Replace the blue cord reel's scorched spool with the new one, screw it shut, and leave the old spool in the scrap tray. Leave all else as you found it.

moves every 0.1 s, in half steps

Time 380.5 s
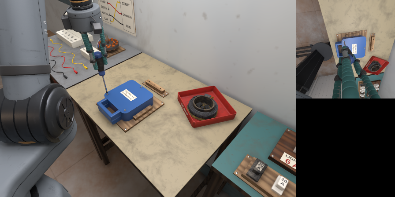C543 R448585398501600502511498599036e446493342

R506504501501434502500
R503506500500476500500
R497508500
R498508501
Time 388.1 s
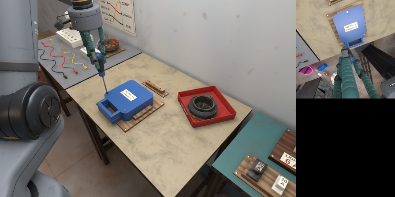C543 R447585401502600498591498458036e441494347

R500466500
R500462500
R500466500
R500476500
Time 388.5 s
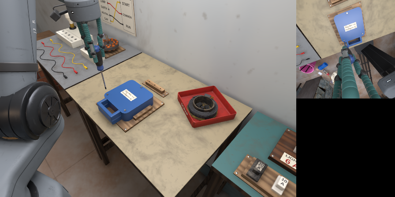C543 R447578401501600499591498458036e441493345

R500488500
hold
R500500500
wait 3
R502500499
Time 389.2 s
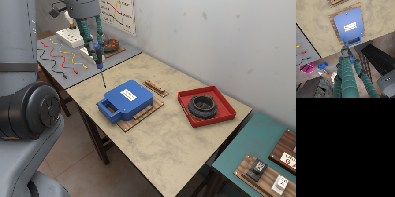C543 R447576401501600498591498458036e441493345

R509500499500502500500
R524500495500508500500
R540500491503514500500
R554500486504518502500e517490483
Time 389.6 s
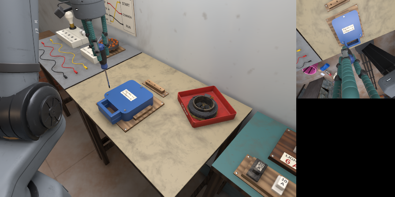C543 R453577400501600500587499451036e443493344

R566500479505524504500e517490480
R573502471504528502500e522490476
R582504463506534501500e525490470
R590504454508538501500e524488465
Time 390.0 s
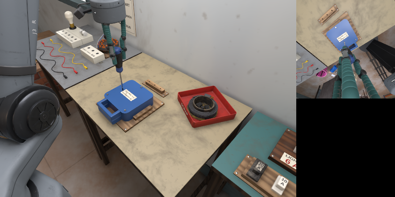C543 R470577393499600504574504433036e448490339

R592502446508540501500e523488461
R589502435507542500500e519488459
R586504428507544500500e513490456
R579504422506542498500e507490458
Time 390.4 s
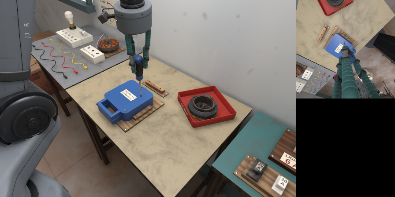C543 R489578378500599511549510413036e452488329

R573504417506542498500e502490459
R565504416508544497500e498490460
R553504417506542495500e492492461
R545504420504538495500e489494468
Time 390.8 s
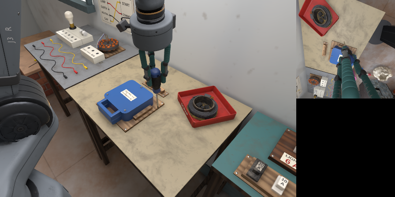C543 R503579360507598516520515403036e452486320

R536502427503534498500e490494473
R527502436503530498500e491494477
R520502446500524497500e490496483
R514502458500518497500e492498489
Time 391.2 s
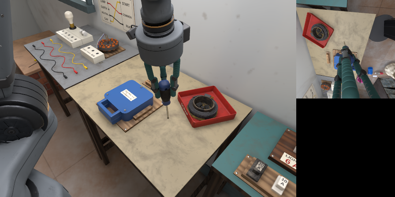C543 R508580347512598517500517402036e450484314

R509502471500512497500
R504500485500506500500
hold
hold
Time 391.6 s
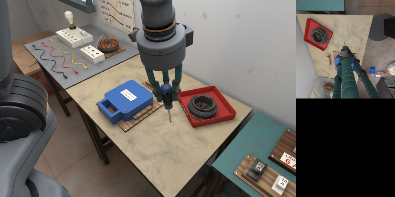C543 R509580344513598517496518402036e449484313

hold
hold
hold
hold
hold
hold
R500500500
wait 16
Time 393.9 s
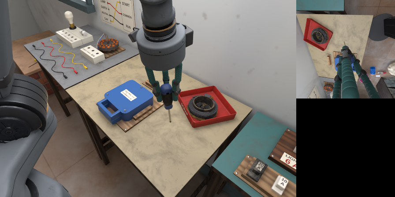C543 R509580344513598517496518402036e450484313

R505512484506510498500
R513526463515520497500
R524542438526532496500
R529554422534540495500
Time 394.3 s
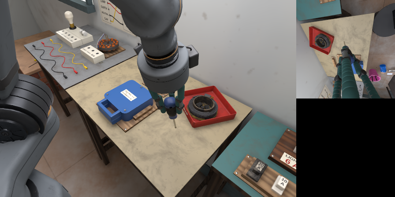C543 R512587335519594529479532408036e451484310

R527560421538540497500e547512459
R523562429539536496500e559528445
R514560448539528492500e564542431
R508558460539518486500e564554414
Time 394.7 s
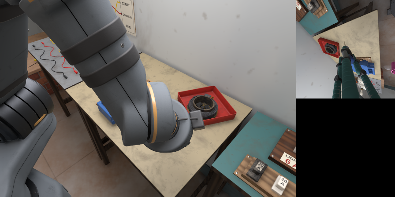C543 R516600321531581550462559429036e463489298

R503556473540510483500e566572400
R498554484539506479500e561590391
R492550493538502477500e549606390
R489546498535500477500e538620393
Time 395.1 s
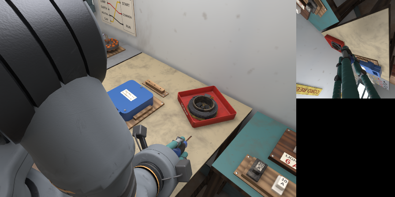C543 R516612319544557570470582452036e476509274

R487548499535498477500
R489550498535498477500e527650394
R487550499535498477500
R488550501535500477500
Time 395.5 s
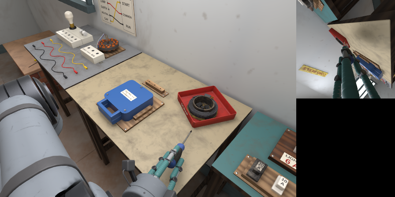C543 R514623318551527582487596477036e482541252

R487556502529500482500e503658416
R491562501521500487500e507638425
R500556500514500495500e501606460
R498548504507498500500
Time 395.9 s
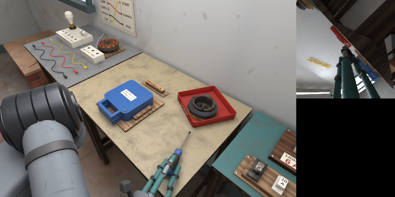C543 R512635318552509585496600492036e482572239

R495530504
R498512501
hold
R500500500500500500500
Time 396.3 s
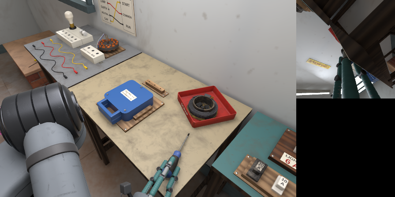C543 R512638318552510585495600492036e482575239

hold
hold
hold
hold
R500496500500500500510
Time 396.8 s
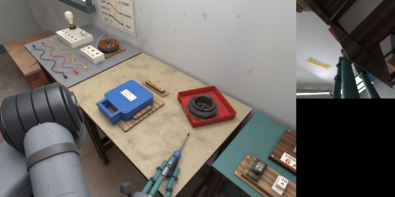C543 R512638318552510585495600492036e482576239

R500494500500500500518
R500494500
R500494500
hold
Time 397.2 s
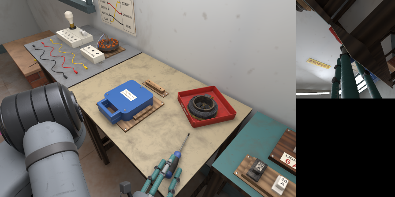C543 R512637318552510585495600492054e482574239

hold
hold
R500482500502500499503
R501460502502500499513
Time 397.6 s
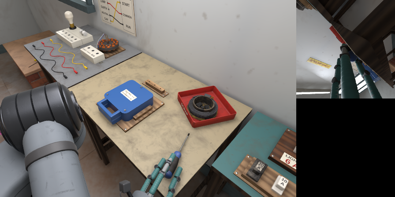C543 R512634318552509585495600492057e482573239

R503440500
R501428502500500500518
R501432502
R500444500502500499519
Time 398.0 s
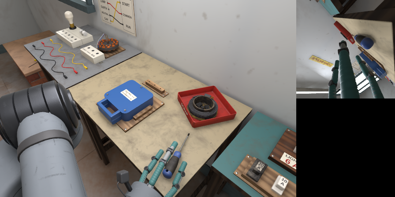C543 R512620319552510585495599491082e483559238

R499450498
R499454498502500499515
R499456498
R499456498502500499517
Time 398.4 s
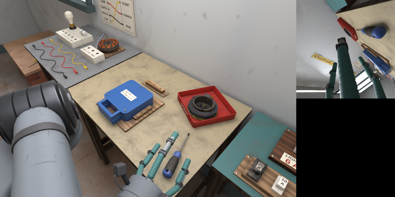C543 R512610318552510585495600491104e483549239

R499460498
R499468498
R500482500
R500494500
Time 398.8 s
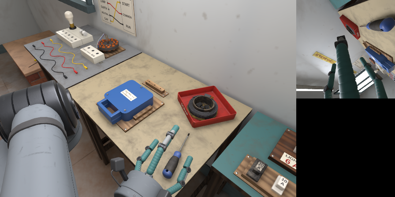C543 R512604318552509585495600492110e482542239

hold
hold
hold
hold
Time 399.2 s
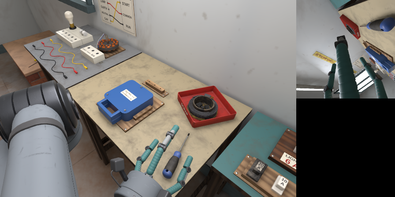C543 R512604318552509585495600492110e482542239

hold
hold
hold
hold
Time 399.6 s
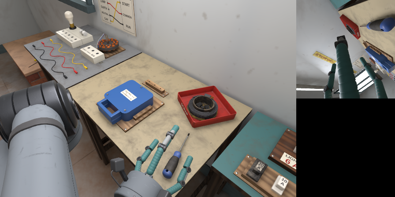C543 R512604318552509585495600492110e482542239

done
